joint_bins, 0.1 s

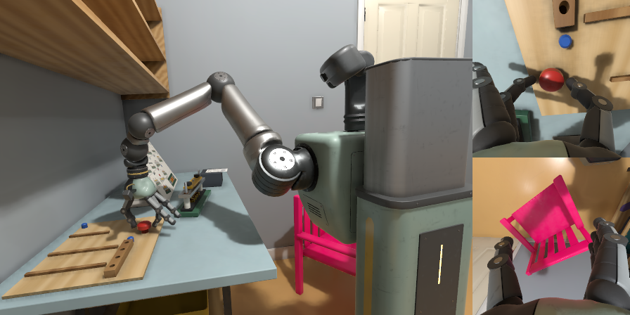R joints -18 141 18 97 -74 46 30, 485 -429 134, 0 0 -100, 0 100 0, 126, tips 0 -75 145, 23 74 147, 0 74 147, -23 74 147. L joints 137 9 95 115 55 36 28, 266 598 40, 0 0 -100, 33 94 0, 49, tips 0 34 145, 23 -100 131, 0 -33 147, -23 -102 129. Torso joints 446. Base. Camera -491 492 338, 95 -26 -15, -27 -96 -6

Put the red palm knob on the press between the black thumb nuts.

128 128 128 128 128 128 128 255 128 128 128 128 128 128 128 128 128 128 128 128 128 128 128 128 128 128 128 100 128 128 128 128 128 128 128 128 128 128 128 128 128 128 128 128
